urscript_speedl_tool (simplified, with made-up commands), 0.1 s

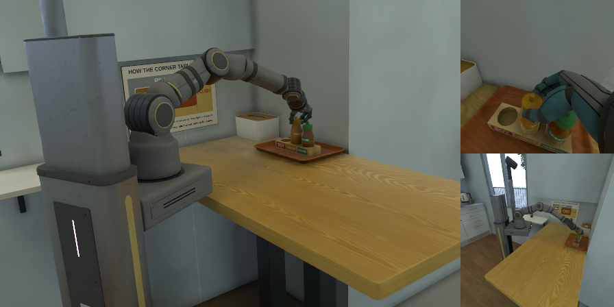R 224 344 1660, -28 78 55, 89 -1 46, 29, tips 14 17 104, 19 58 105, 4 58 105. Base. Camera 414, -2 26 96, 100 6 0

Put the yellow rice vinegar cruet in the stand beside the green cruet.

speedl(in_tool([-0.017, 0.003, 0.019, 0.00, 0.00, 0.00]), a=5)
rq_move(210)
set_thumb([0.000, 0.000, 0.000])
set_index([0.000, 0.000, 0.000])
set_middle([0.000, 0.000, 0.000])
set_base([0.000, 0.000, 0.00])
